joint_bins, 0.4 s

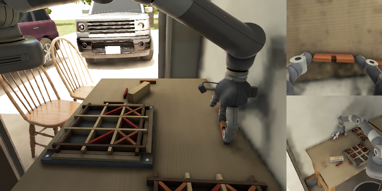R joints 53 77 23 47 -44 70 -94, 598 -506 28, 1 1 -100, 76 65 2, 93, tips 0 -61 176, 30 125 157, 0 56 178, -30 124 157. Torso joints 879. Base. Camera 92 -755 396, 51 74 -44, 82 -58 -3

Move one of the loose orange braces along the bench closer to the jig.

128 128 128 128 128 128 128 128 128 130 128 128 122 133 128 125 128 128 122 133 128 128 128 128
